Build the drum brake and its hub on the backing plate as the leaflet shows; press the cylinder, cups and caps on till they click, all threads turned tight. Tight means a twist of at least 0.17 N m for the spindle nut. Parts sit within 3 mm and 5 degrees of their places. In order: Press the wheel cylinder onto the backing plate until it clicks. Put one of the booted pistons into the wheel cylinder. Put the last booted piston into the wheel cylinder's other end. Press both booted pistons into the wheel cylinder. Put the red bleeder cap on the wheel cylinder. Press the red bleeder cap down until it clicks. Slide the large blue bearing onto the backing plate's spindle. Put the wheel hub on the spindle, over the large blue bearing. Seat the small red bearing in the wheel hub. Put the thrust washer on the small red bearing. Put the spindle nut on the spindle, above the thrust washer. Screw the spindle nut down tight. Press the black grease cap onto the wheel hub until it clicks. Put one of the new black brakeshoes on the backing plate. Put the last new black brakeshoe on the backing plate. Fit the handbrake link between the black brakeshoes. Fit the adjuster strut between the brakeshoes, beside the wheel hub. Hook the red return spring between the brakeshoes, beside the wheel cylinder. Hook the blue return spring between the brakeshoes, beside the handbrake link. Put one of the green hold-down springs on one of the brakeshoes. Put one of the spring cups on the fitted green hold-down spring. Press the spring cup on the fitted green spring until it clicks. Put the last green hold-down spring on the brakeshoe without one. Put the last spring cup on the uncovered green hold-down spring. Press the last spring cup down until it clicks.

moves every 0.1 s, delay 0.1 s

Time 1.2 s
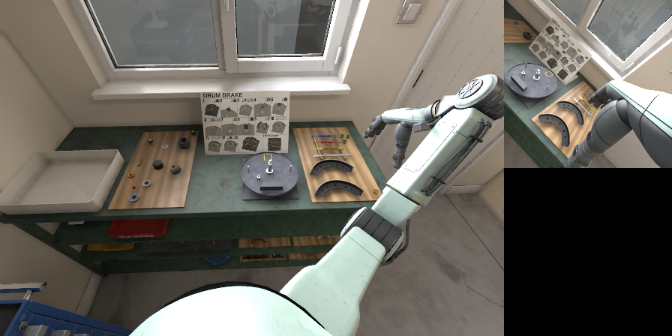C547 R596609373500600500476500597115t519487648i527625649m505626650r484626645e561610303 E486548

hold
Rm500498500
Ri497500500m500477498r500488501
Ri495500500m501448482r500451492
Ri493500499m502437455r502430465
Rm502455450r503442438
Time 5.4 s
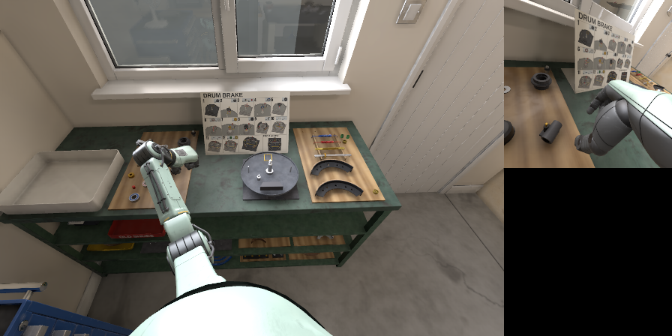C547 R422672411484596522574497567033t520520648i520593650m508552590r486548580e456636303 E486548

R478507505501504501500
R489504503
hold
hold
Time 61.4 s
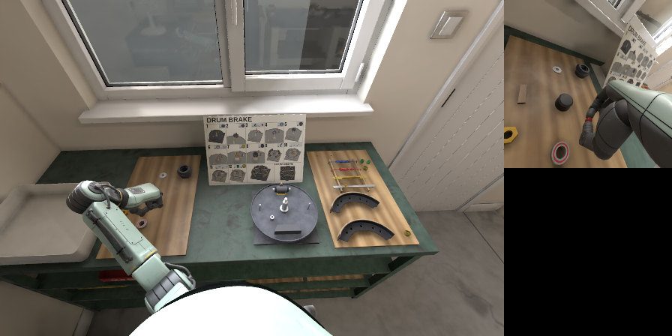C547 R406674362500600500564500577000t522542628i525568630m508554575r487551567e449646281 E486548

R555493525501509499500
R556493522501508499500
R557493520500508499500
R557493519500508499500
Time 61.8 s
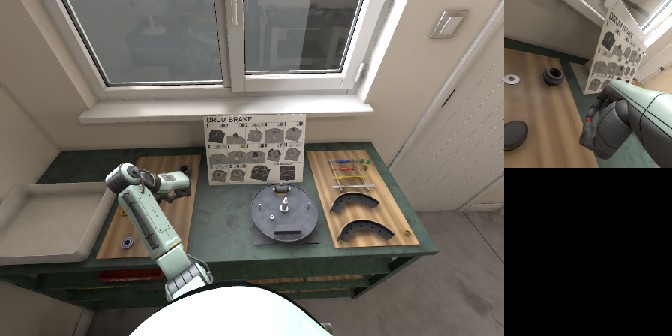C547 R431670372500600500573500568000t522542628i525568630m508554575r487551567e458648286 E486548

R558494517501508499500
R559494516501508499500
R559493516500508499500
R558493515500508500500
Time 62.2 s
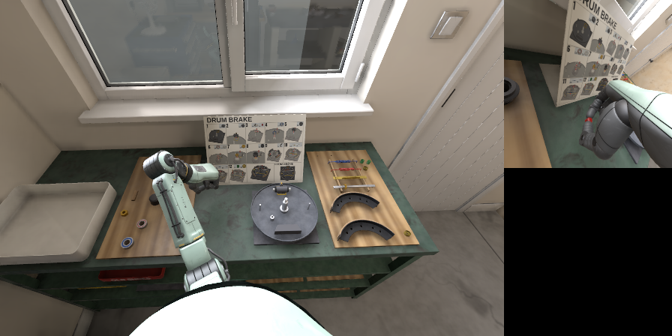C547 R457667380500600500581500559000t522542628i525568630m508554575r487551567e468650290 E486548

R558493514500508499500
R559493512501508499500
R559492509501508499500
R560493506500509499500
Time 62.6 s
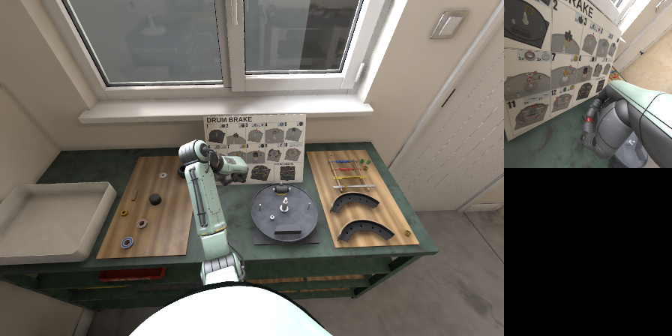C547 R483664385500600501587500549000t522542628i525568630m508554575r487551567e477649294 E486548

R560493504500509499500
R560493502500508499500
R560492501501509499500
R555498500501508499500
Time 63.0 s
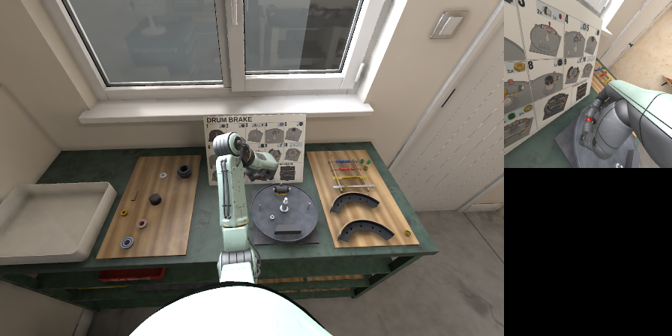C547 R509661387500600500593500537000t522542628i525568630m508554575r487551567e487648298 E486548

R546508499500507499500
R532516500500505499500
R515520500t501503499i501496497r500501500
R504517500
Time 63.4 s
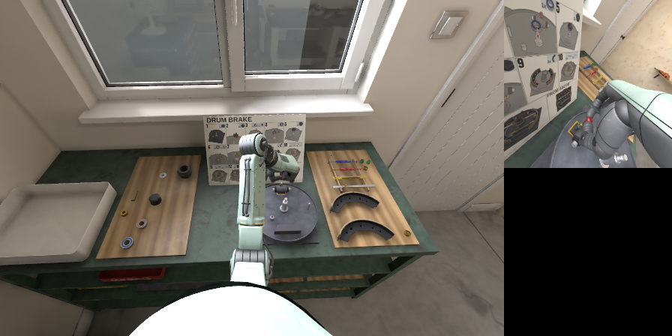C547 R527665387501600500596499528000t522542628i525568630m508554575r487551567e495648298 E486548

R500508500
R499502500
hold
hold
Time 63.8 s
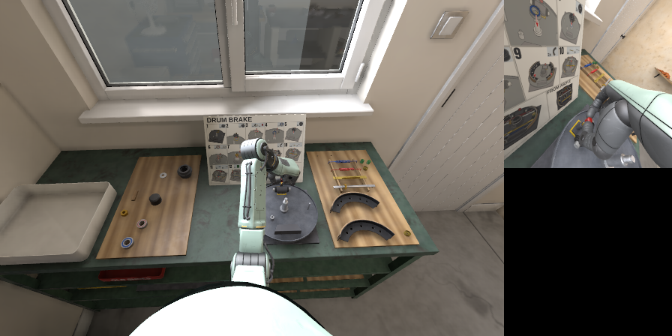C547 R528669387501600501596499528000t522541628i525568630m508554575r487552567e496649296 E486548

R500502500
R500505500
R500506500499500499500
R499506500
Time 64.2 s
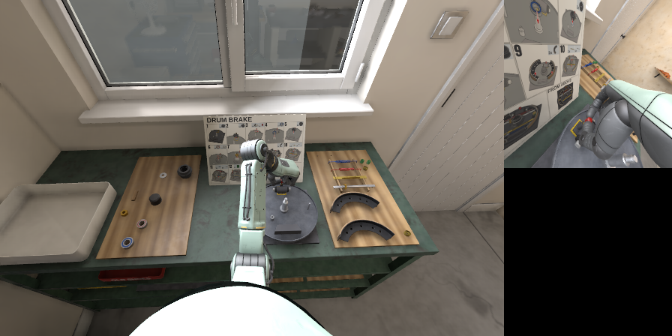C547 R528670387501600500596498528000t522541628i525568630m508554575r487552567e496650296 E486548

hold
hold
hold
R500502500
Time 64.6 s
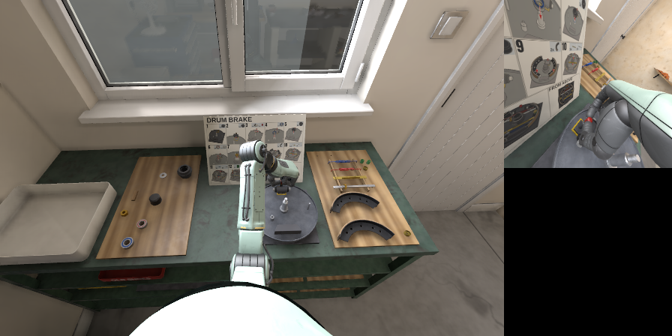C547 R527671387502600500596498528000t522541628i525568630m508554575r487552567e495650296 E486548

R500504500501500500500
R500505499502500500500
R500505499
hold
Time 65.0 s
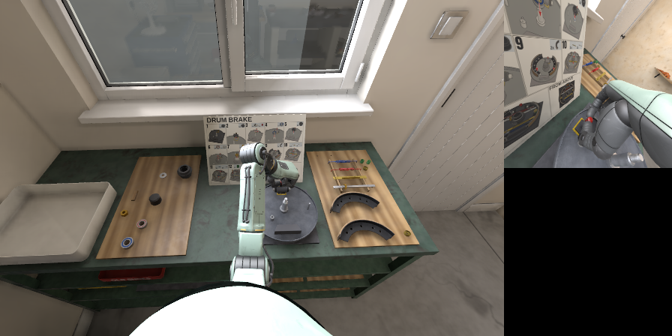C547 R528673387502600502596498528000t522541628i525568629m508554575r487552567e495651294 E486548

hold
hold
Rt500502500i500498500
Rt500500499i500499500
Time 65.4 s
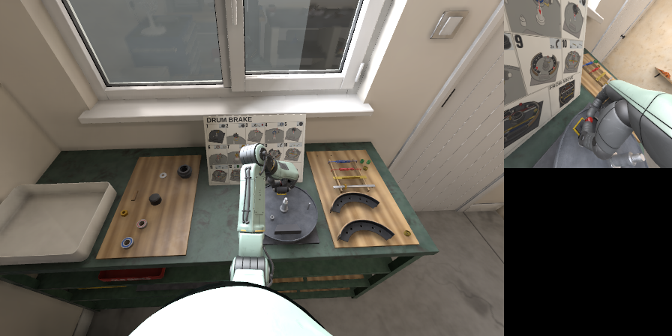C547 R528673387502600502596497528000t522541628i525568629m508554575r487552567e495651294 E486548

Rt500499500i500501500
hold
Rt500499500i500501499
Rt500498500i500501500
